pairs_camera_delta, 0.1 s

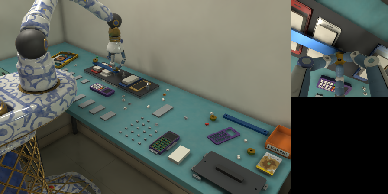R -163 -166 1536, -3 86 51, 72 37 -59, 16, tips 0 -15 143, 16 7 144, -14 8 144. Base. Camera 1516, 2 -86 -51

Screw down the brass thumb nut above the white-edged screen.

position x=+0 y=+5 z=+4 rotation rx=+0.4 ry=-16.7 rz=-10.0 grip=+24 thumb thumb_x=+0 thumb_y=-15 thumb_z=+4 index index_x=+8 index_y=+8 index_z=+3 middle middle_x=-11 middle_y=+6 middle_z=+3 | base forward=+0 left=+0 turn_left=+0.0
